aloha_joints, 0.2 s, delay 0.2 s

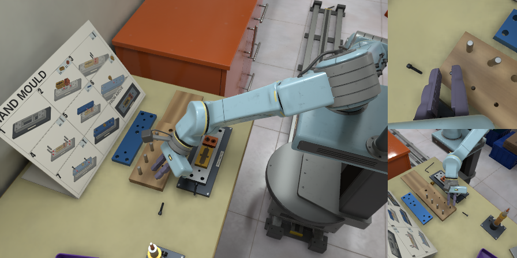R joints -79 61 -53 100 113 41 76, 528 478 802, 50 50 -71, 71 -71 0, 16. Torso joints 428. Camera 289 852 1520, 21 -58 -79, -95 -33 -1
[-1.372, 1.056, -0.918, 1.744, 1.964, 0.712, 1.322, 0.22, 0.428]

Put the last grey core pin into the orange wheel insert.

[-1.370, 1.079, -0.918, 1.744, 1.994, 0.728, 1.294, 0.22, 0.429]
